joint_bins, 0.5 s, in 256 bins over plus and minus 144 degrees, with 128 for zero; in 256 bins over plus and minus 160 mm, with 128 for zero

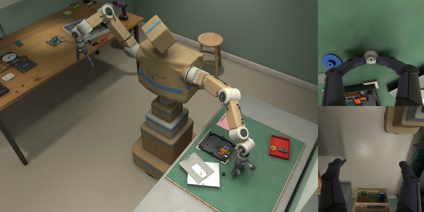R joints -3 146 9 97 -78 55 21, 309 -468 268, 0 0 -100, 0 100 0, 126, tips 0 -74 146, 0 74 147. L joints -45 125 -17 59 -28 52 -88, 309 706 22, -1 -1 -100, 98 -19 -1, 19, tips 0 18 130, 0 -17 130. Torso joints 391. Base. Camera 1236 888 1386, -56 -44 -70, -60 80 -2

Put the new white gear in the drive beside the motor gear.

128 128 128 128 128 128 128 255 128 128 128 128 128 128 127 128 128 128 128 127 128 38 128 128 128 128 128 128 128 128 128 128
